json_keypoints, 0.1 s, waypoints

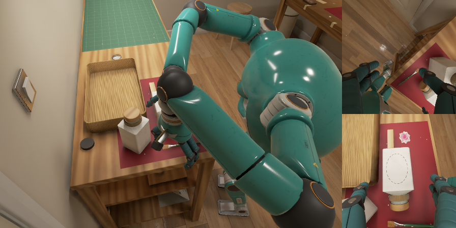R 451 59 918, 16 -44 -88, -94 -34 0, 126, tips 0 -75 146, 12 74 146, -12 74 147. L 390 352 1016, 0 0 -100, 87 -49 0, 85, tips 0 52 145, 12 -50 146, -12 -51 147. Base. Camera 359 691 1542, 8 -67 -74, -99 -12 0
{"right": {"points": [432.0, 112.5, 1023.9, 519.4, 83.8, 917.7, 382.0, 34.3, 918.4], "thumb": [0.0, -75.1, 145.7], "index": [11.5, 74.1, 146.5], "middle": [-11.5, 74.0, 146.8]}, "left": {"points": [391.0, 352.6, 1136.4, 436.0, 326.5, 1016.3, 344.8, 378.4, 1016.6], "thumb": [0.0, 51.6, 145.1], "index": [11.5, -50.4, 146.4], "middle": [-11.5, -50.5, 146.7]}, "base": [0.0, 0.0, 0.000]}

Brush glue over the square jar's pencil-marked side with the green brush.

{"right": {"points": [426.5, 116.9, 1028.8, 513.9, 88.2, 922.7, 376.4, 38.7, 923.4], "thumb": [0.0, -71.1, 145.7], "index": [11.5, 69.1, 146.5], "middle": [-11.5, 70.0, 146.8]}, "left": {"points": [391.8, 353.3, 1137.0, 437.0, 327.2, 1016.8, 345.5, 379.2, 1017.2], "thumb": [0.0, 51.8, 144.9], "index": [11.5, -50.7, 146.4], "middle": [-11.5, -51.0, 146.4]}, "base": [-0.1, 0.3, 0.000]}
